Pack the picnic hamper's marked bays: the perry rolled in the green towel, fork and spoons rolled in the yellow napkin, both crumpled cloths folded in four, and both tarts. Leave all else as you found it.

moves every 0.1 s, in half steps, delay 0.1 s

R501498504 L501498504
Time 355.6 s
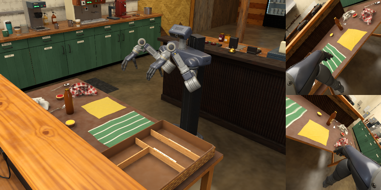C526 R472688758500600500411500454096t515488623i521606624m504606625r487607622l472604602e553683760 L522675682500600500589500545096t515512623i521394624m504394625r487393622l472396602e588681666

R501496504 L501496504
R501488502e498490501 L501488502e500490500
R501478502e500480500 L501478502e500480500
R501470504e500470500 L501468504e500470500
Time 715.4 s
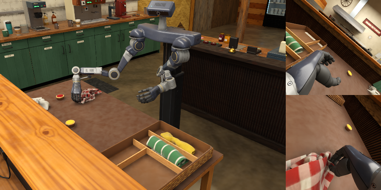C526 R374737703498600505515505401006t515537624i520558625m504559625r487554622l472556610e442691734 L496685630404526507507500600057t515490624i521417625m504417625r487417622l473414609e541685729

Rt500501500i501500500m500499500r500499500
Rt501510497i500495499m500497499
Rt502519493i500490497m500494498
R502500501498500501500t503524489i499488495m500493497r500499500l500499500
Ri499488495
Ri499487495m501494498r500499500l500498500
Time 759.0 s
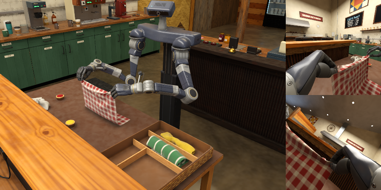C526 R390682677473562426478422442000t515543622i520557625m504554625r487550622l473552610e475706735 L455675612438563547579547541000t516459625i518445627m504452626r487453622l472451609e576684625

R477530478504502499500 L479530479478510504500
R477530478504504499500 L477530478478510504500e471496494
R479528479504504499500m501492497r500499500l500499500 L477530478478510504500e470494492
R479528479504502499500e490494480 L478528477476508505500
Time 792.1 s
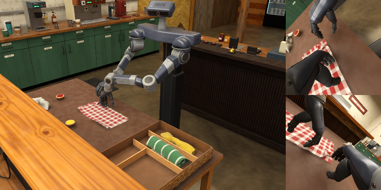C526 R419729711478595477430468436047t515516624i521578625m504577625r487578622l472580609e467668814 L438730676523595480570470436055t515488624i521418625m504418625r488418622l472416609e514670639

R497480489517474495500e450468494 L512464486510500512500
R499478490515474495500e477492492 L514474471509500510500
R502478491515474493500e484504490 L518484455509500508500
R500480492517472493500e479506485 L520488448509500508500
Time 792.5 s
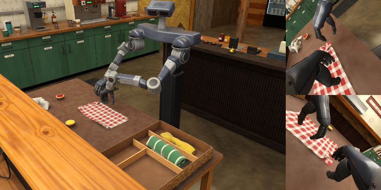C526 R418725709486598486444480420047t515516624i521578625m504577625r487578622l472580609e456661813 L440723672514598487572480434055t515488624i521418625m504418625r488418622l472416609e522672632

R499482490517472495500e471506481 L518490449509500508500
R498490488512472498500e471502481 L517492447507500508500
R497498489509470502500e474502483 L517490447507500508500
R497502490509470503500e476502482 L520490448506500506500
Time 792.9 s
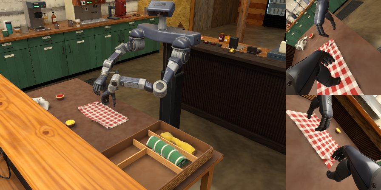C526 R417721707491599495462492408047t515516624i521578625m504577625r487578622l472580609e450661809 L443721661508599493574489433055t515488624i521418625m504418625r488418622l472416609e531675627

R497502490509472503500e475502480 L520490448506500506500
R497502489507472504500e475502478 L518490449509500508500
R495504489507472504500e477508478 L516492449509500508500
R495502489509472503500e478514475 L507498454
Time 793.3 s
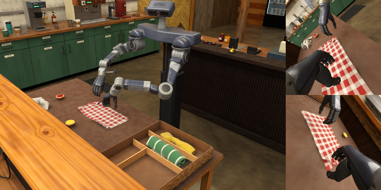C526 R416722705489599500487498401047t515516624i521578625m504577625r487578622l472580609e444662804 L447719648501600499574499433055t515488624i521418625m504418625r488418622l472416609e541677624

R495500489509470503500e479516473 L499504461
R495502491509470502500e481518472 L494506466500502500500
R495504491507472504500e483520472 L493506464
R497502489507472504500e482520470 L493504464500502500500
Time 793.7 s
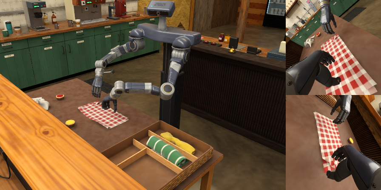C526 R414723703487599504507505400047t515516624i521578625m504577625r487578622l472580609e441665800 L446720640500600501574500432055t515488624i521418625m504418625r488418622l472416609e540676623

R497502489509472503500e481520466 L494506466
R497502490509472503500e483518465 L494506466501502502500
R497504490507474504500e485518465 L493506464
R499512490505484503500e497530470 L493506464
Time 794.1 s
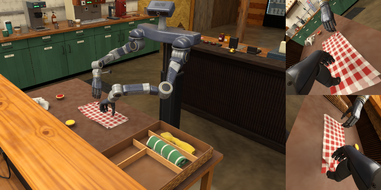C526 R413724700483598507528511405047t515516624i521578625m504577625r487578622l472580609e438669793 L444722632500600501572501431055t515488624i521418625m504418625r488418622l472416609e537674623

R502522487e510542472 L496506466498502501500
R502526487e515540474 L496504466
R503526489500500500500e511528480 L495504468
R503524495 L498504480
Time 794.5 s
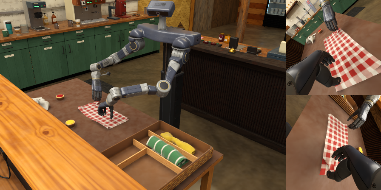C526 R412728698482598508535514407047t515516624i521578625m504577625r487578622l472580609e439677787 L442723624499600501572501430055t515488624i521418625m504418625r488418622l472416609e533671623

R501520502
R500518506 L502498501
R500516506
R495508512
